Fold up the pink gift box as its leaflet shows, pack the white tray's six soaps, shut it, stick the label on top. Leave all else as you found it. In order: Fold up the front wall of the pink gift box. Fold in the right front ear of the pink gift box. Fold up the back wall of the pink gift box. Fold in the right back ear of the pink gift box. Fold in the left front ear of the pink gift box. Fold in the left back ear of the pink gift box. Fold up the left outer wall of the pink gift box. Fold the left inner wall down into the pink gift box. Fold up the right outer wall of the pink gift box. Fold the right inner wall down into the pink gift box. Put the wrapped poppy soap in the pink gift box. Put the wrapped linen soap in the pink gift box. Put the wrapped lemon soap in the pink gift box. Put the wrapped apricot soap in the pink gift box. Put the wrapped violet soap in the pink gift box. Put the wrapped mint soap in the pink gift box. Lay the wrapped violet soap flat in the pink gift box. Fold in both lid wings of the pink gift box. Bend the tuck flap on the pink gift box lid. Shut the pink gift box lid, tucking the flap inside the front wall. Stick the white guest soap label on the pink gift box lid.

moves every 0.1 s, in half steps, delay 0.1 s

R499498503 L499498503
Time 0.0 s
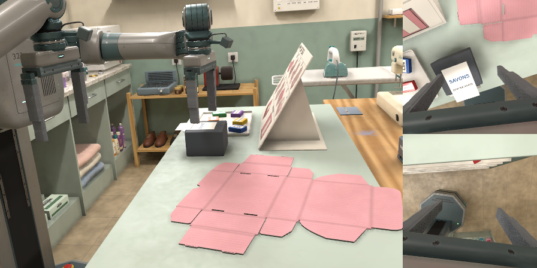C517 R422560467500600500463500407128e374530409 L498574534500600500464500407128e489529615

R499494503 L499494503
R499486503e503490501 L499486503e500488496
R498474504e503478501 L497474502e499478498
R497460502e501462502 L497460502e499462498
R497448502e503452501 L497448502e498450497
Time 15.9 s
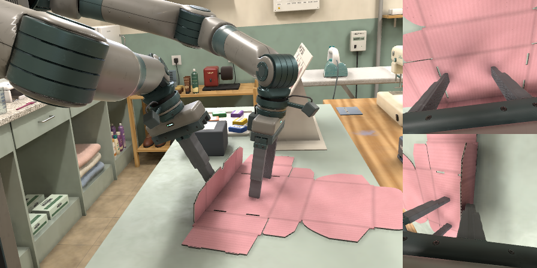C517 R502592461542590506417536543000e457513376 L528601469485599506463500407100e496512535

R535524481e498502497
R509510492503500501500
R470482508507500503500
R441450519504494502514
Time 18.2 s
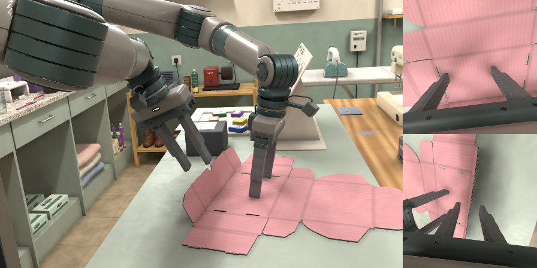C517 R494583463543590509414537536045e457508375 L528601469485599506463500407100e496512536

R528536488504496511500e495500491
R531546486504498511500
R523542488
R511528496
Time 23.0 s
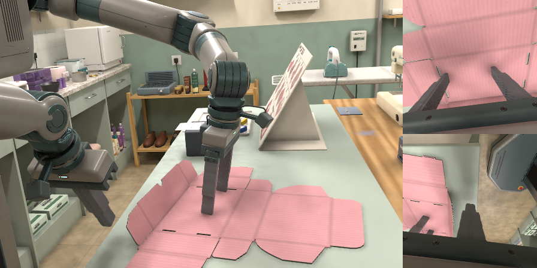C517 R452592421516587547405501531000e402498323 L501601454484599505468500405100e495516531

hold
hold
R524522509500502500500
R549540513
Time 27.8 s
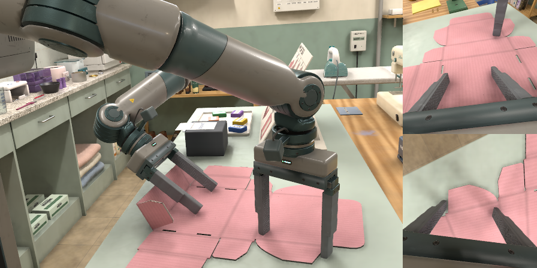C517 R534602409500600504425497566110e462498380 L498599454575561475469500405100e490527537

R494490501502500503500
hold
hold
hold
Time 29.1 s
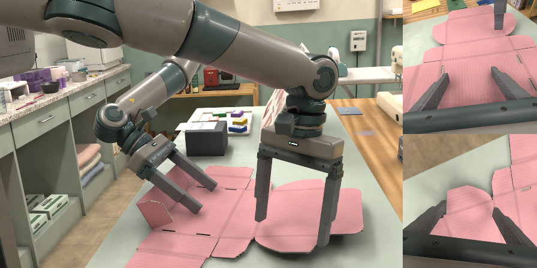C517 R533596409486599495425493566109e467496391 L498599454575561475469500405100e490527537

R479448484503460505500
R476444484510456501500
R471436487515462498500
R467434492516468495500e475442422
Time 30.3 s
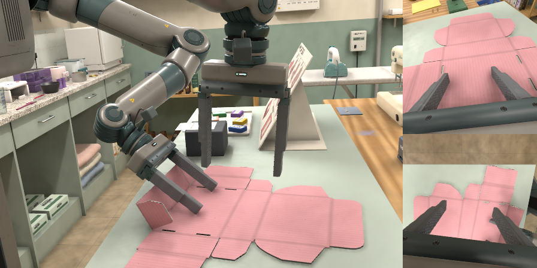C517 R511565411493600501405493531109e453469360 L498599454575561475469500405100e490527537

R406500533498500492500e474478471
R407520532498500492503e479488477
R412532532
R418536530
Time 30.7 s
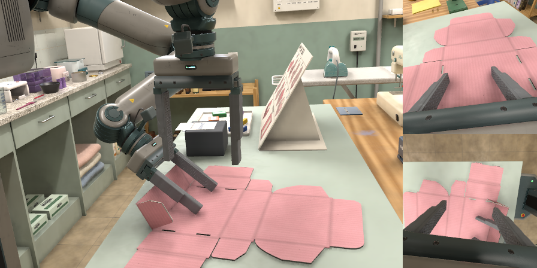C517 R495564416500600500405500531111e447464354 L498599454575561475469500405100e490527537

R421542528501500502496
R427546525
R434550523
R442552520
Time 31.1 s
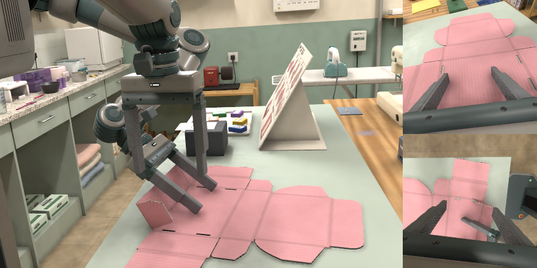C517 R481571421501600500405501531108e446467353 L498599454575561475469500405100e490527537

R448550519500500500500e510530508
R462538514
R497502502
R537464485
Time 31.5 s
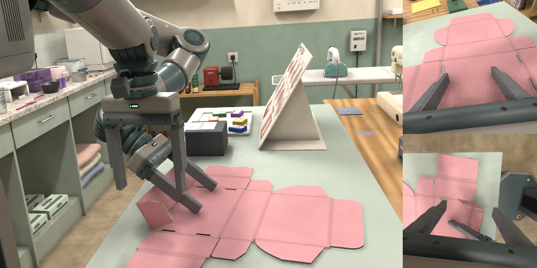C517 R471580424501600500405501531108e448472353 L498599454575561475469500405100e490527537

R578436463
R600432445
R610448423
R606472404502500499465e476490475
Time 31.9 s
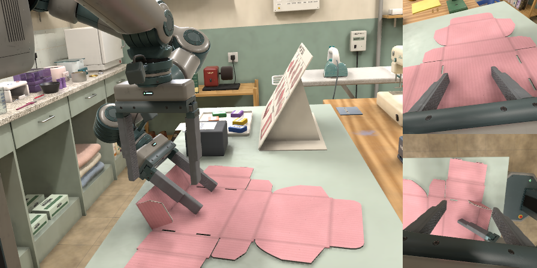C517 R482571419501600500405501531108e445467351 L498599454575561475469500405100e490527537

R581506389514502489500
R554540387532502479460
R537580406543504470460
R541610436550504466460
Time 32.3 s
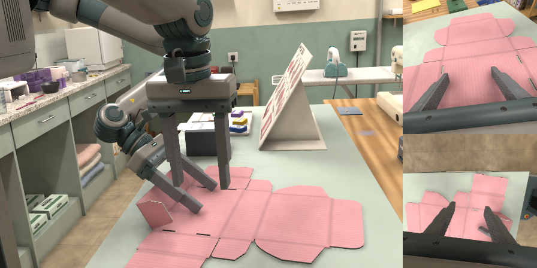C517 R497570401505600508405502532068e437470342 L498599454575561475469500405100e490527537

R559624470550504466461
R574620491548504467500
R558582500534504475500
R532544502
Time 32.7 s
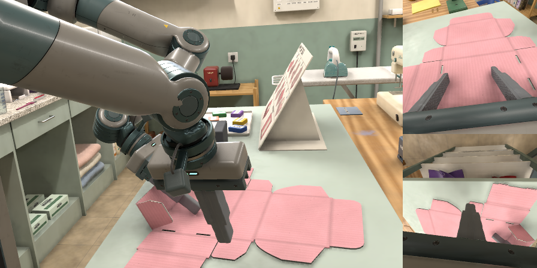C517 R506590393523590536407509535000e424491333 L498599454575561475469500405100e490527537

hold
hold
hold
hold
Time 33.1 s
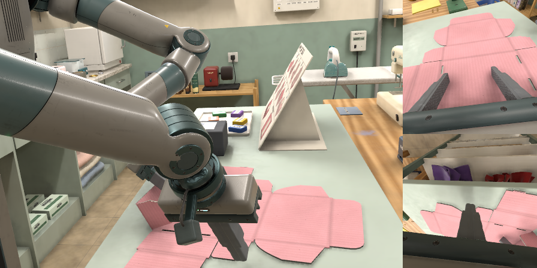C517 R510595393529586543408513537000e422498333 L498599454575561475469500405100e490527537

hold
R500500504
Re507494503
R499498505
R500498504
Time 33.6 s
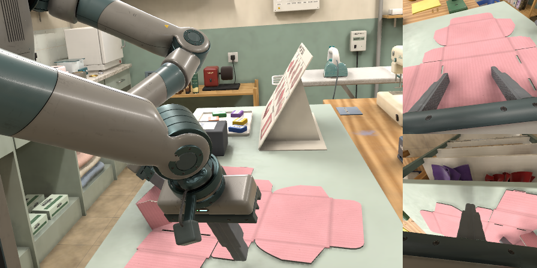C517 R510595393529586543408513537000e422498333 L498599454575561475469500405100e490527537

hold
hold
hold
R512464509495506508517
R525432518490512518540
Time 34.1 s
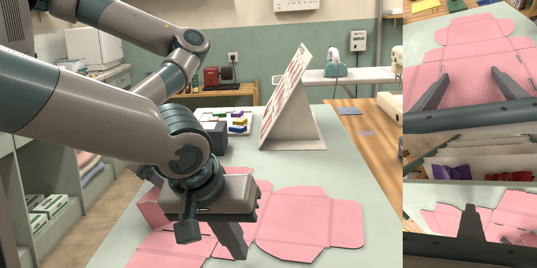C517 R510595393529586543408513537000e423497333 L498599454575561475469500405100e490527537

R549432539480520528536
R564462553471528538540
R578496565466534544536
R583518562463536543534
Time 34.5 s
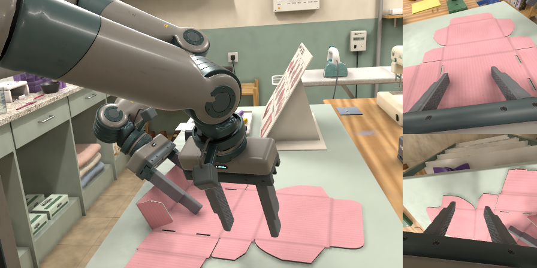C517 R517586398520593532411504546080e436488341 L498599454575561475469500405100e490527537

R582536551465532535500
R576550538470528527500
R557544525478520518500
R530528515
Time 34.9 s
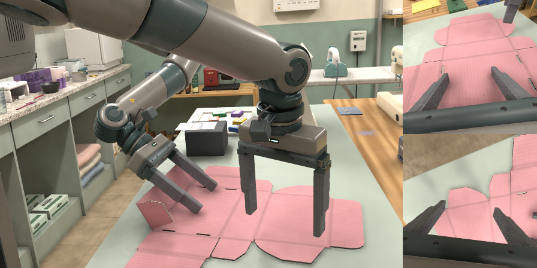C517 R531591407502599511422495563114e459489370 L498599454575561475469500405100e490527537

hold
hold
R499502498
hold
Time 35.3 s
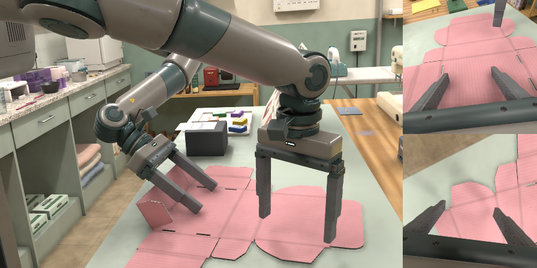C517 R535594409498600505426495567114e463492379 L498599454575561475469500405100e490527537

R499514498
R496534498
R496546498
R497542499
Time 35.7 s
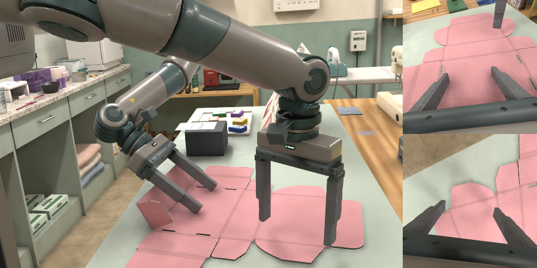C517 R535598409498600505426495567114e463496380 L498599454575561475469500405100e490527537

R496528500
R490514503497498499495
R486508504
R484506505501500502500
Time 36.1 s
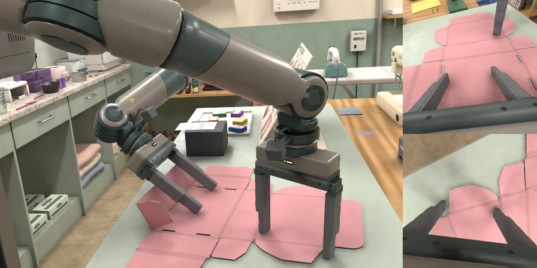C517 R534602409499600504425497566110e463497380 L498599454575561475469500405100e490527537

R486500504
R489492502
R492490502
hold
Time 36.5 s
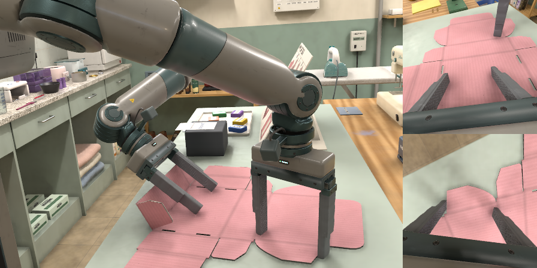C517 R533602409499600504425497566110e462496379 L498599454575561475469500405100e490527537

hold
hold
hold
R494492501499500505500
R492484502499500510500
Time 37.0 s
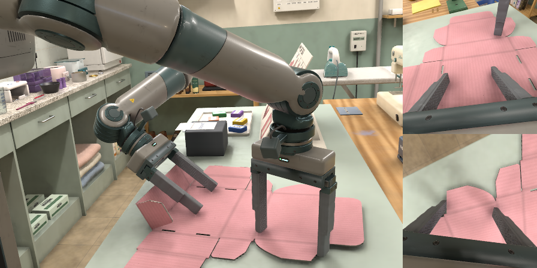C517 R533601409499600505425496566110e462496379 L498599454575561475469500405100e490527537

R493476504493500516500
R493474504486502520500
R493474504481500523500
R491472505480496521500
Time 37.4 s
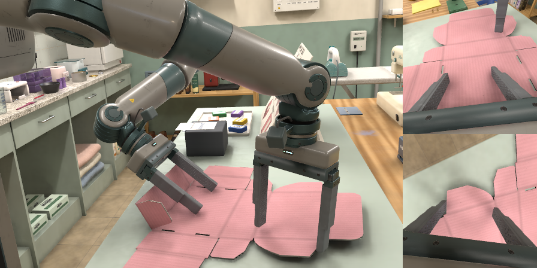C517 R532598409492600501425493566110e464495384 L498599454575561475469500405100e490527537

R487466501487482517500
R483458494494468510500
R478448490505458504500
R474440488512456500500e488444440
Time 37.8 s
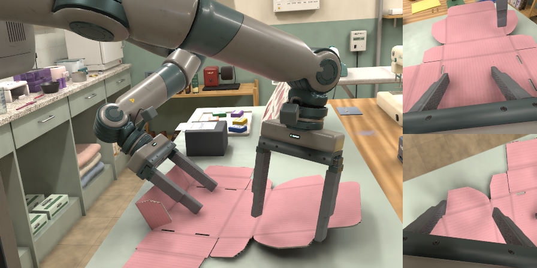C517 R531593408482598491421491561110e467494392 L498599454575561475469500405100e490527537

R470434492515460498500
R466430497517468497500
R458428504515476498500
R452428510512484497500
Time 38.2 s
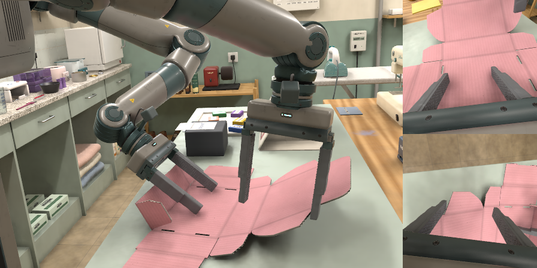C517 R526582406486599494409489539110e464483379 L498599454575561475469500405100e490527537

R443430518511492496500
R434434523510496494500
R425440526508498493500
R415450530505500492500e459446447
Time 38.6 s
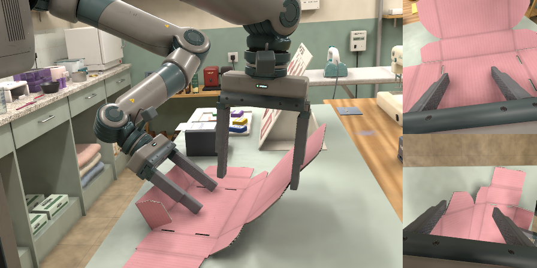C517 R516568409491600500406491532110e455470363 L498599454575561475469500405100e490527537

R410464533502500492500
R406480533500500493500
R404502534498500492500
R405520531497500495503
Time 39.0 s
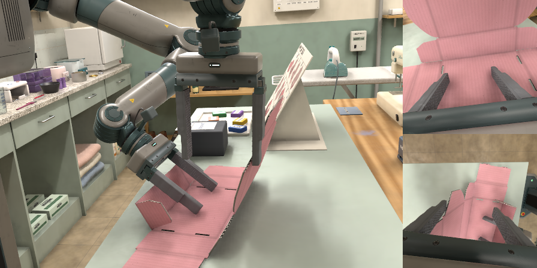C517 R503562414497600501405497532110e449463357 L498599454575561475469500405100e490527537

R411532530498500497500
R418538530500500500495e497508495
R421542528
R428546527
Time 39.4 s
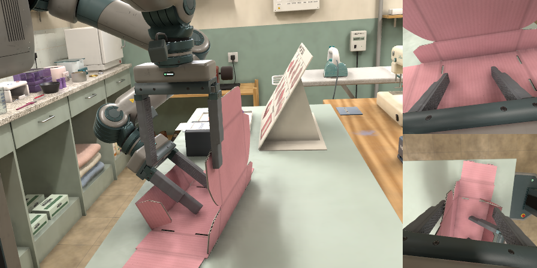C517 R487566419501600499405501532108e447462354 L498599454575561475469500405100e490527537

R433552524
R441554521
R448550519
R462540514
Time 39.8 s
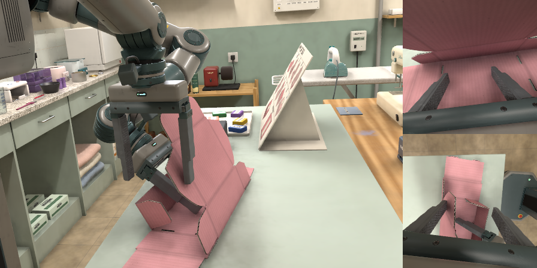C517 R474576423501600499405501532108e448468354 L498599454575561475469500405100e490527537

R497504499
R536466483
R578438463e485454490
R598434446
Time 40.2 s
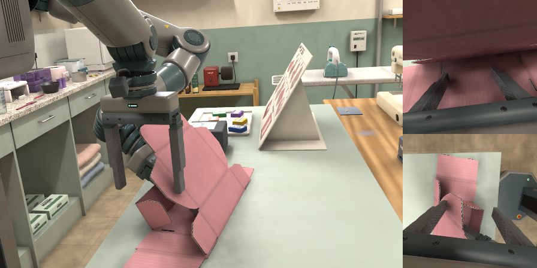C517 R473577423501600500405501532108e448468354 L498599454575561475469500405100e490527537

R610448423
R607470402502500499466
R581506386514502489500
R553540385532502479460e406560400
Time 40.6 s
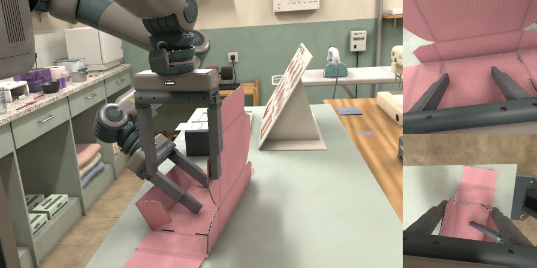C517 R491568411500600500405500532090e444463351 L498599454575561475469500405100e490528537

R537580406543504470463e395588397
R538610435550504466460e408614420 Le496504505
R557626471551504465463
R574620491548504467500
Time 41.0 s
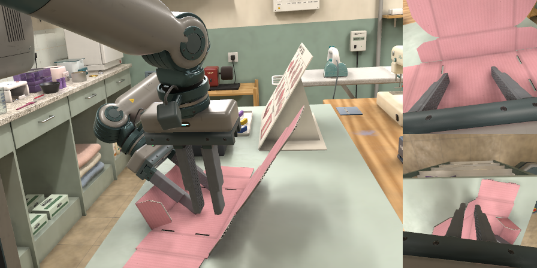C517 R500579395514597522406505534010e429476335 L498599454575561475469500405100e490527537

R560582499531504474500
R532542499517504485500
hold
hold
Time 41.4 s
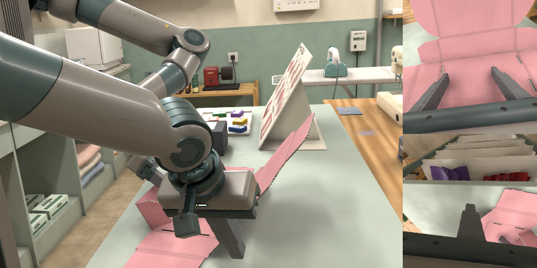C517 R510595393528587542408511537000e424495333 L498599454575561475469500405100e490527537

R500500504
R502502508
R507510528
R514520550499502498500
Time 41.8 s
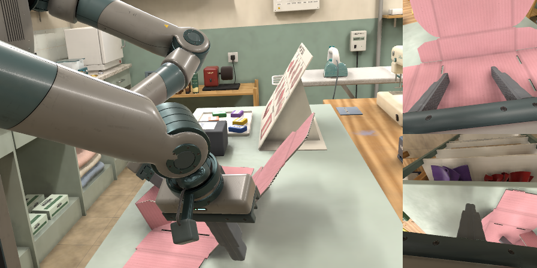C517 R510595393529586543408512538000e423496333 L498599454575561475469500405100e490527537

R517526567
R511526566499502498500
R480504537498506492500
R441482507495510487500
